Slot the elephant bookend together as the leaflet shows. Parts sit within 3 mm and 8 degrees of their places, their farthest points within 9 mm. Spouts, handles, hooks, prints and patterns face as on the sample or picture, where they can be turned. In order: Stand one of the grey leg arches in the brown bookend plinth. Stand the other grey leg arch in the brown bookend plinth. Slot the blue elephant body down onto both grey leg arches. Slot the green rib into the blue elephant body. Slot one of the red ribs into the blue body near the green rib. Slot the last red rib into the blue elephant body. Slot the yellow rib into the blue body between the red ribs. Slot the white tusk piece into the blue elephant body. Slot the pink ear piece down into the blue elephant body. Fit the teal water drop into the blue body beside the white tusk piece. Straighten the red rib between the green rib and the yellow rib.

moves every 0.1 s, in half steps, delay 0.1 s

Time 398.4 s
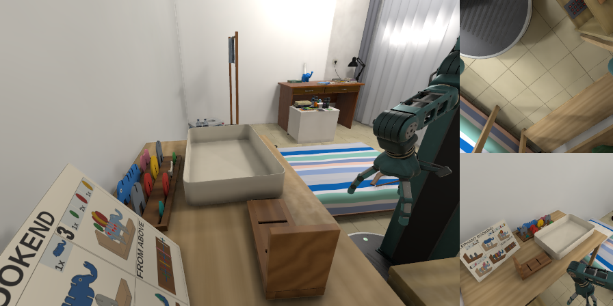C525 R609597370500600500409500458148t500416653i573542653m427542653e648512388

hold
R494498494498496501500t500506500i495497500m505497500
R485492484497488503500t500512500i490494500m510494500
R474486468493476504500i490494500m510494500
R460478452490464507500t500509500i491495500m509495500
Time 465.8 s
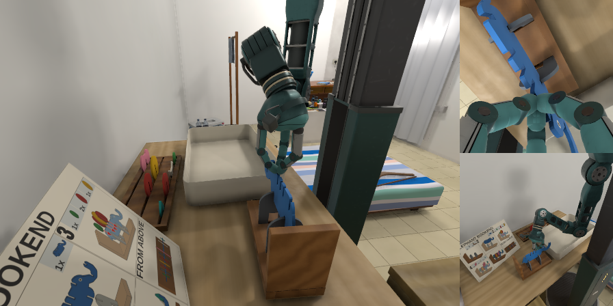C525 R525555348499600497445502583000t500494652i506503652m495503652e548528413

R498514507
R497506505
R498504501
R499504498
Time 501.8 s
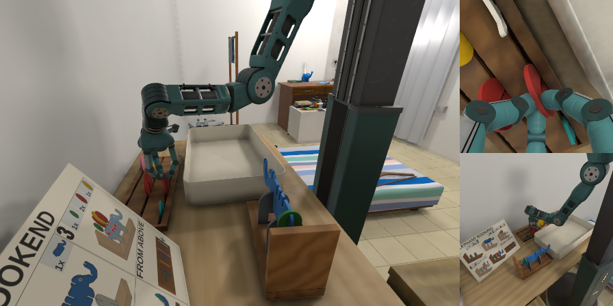C525 R447581386500600500560500420001t500493651i511507652m494503650e517519400

R500492500
R500486500
R500476500i471483478
R500470500
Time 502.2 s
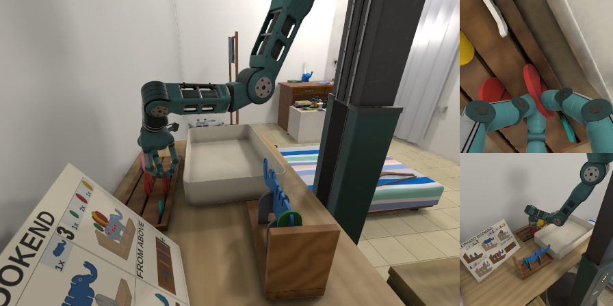C525 R447579386500600500560500420001t500494651i511507652m494503650e517519400

R500480500
hold
hold
R500484500
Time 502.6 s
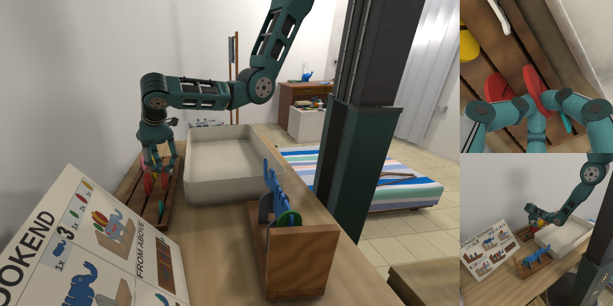C525 R447575386500600500560500420001t500494651i511507652m494503650e517519400

R501464498500498500500
R512444490500492500500
R526432482500486500500
R550436466502472499500
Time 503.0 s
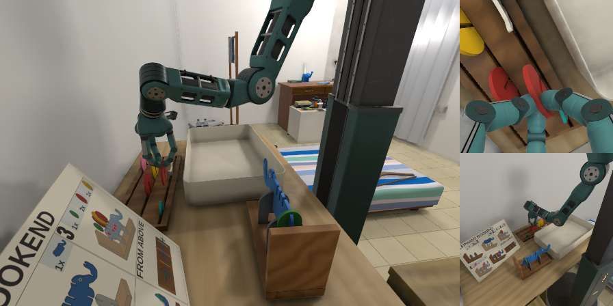C525 R448567384499600500563500422001t500494651i511507652m494503650e519520399

R573450451502460499500
R585466443501454498500
R588476440501452498500
R590480439501452498500
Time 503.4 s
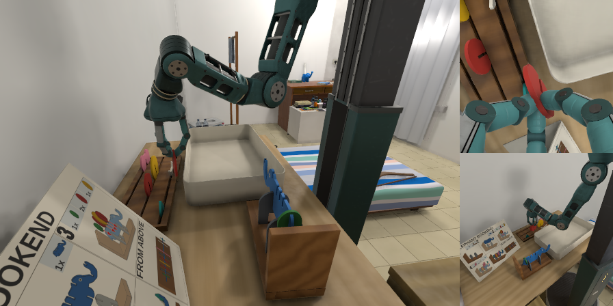C525 R464557374499600501582501443001t500494651i511507652m494503650e529524399

R588480440501452498500
R588480438501450498500
R588480438499450498500
R588480438499450498500
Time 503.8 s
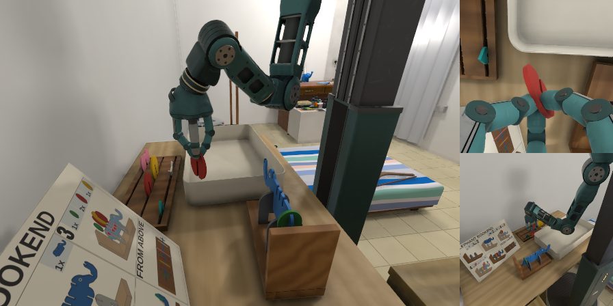C525 R483552361499600503597501477001t500494651i511507652m494503650e538525400

R588480438501452498500
R588478438501452498500
R588478438501452498500
R588478438501452498500
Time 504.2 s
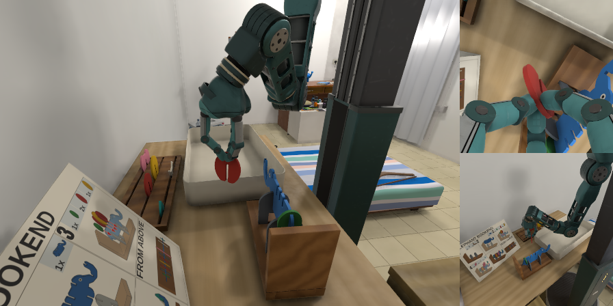C525 R501548347499600504599501513001t500494651i511507652m494503650e543525398

R586480438501452498500
R581482444499454496500
R573486451499460496500
R550496466499472498500
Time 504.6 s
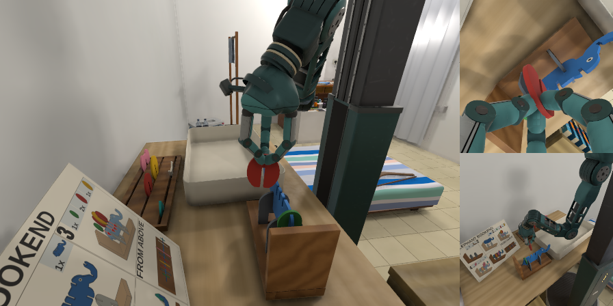C525 R519543335499600504589499546001t500494651i511507652m494503650e546524393

R529506479499484498500
R514508490499492498500
hold
hold
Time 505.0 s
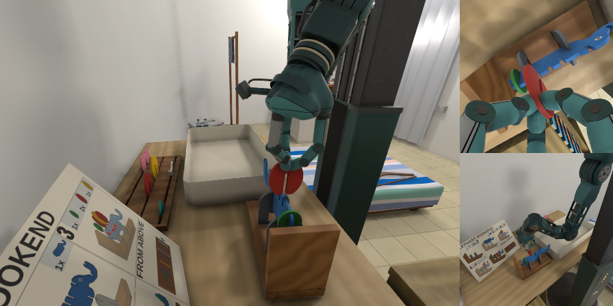C525 R525544331499600504583499555001t500494651i511507652m494503650e547524392

hold
hold
R499502502501502498500
R499504502501502496500
R500506500
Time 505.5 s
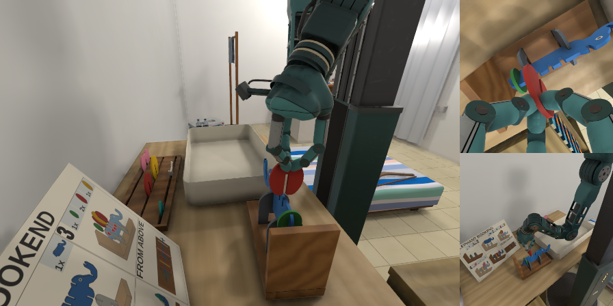C525 R525545331500600504584498555001t500494651i511507652m494503650e547524392

R500508500499500498500
R501510502
R501514502
R500520500
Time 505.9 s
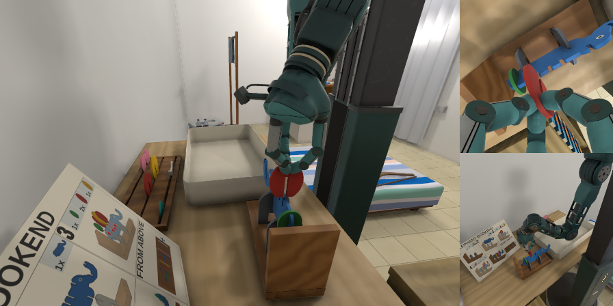C525 R525547331501600504584497555001t500494651i511507652m494503650e547525393

R500524500
R500528500
R500534500
R500536500
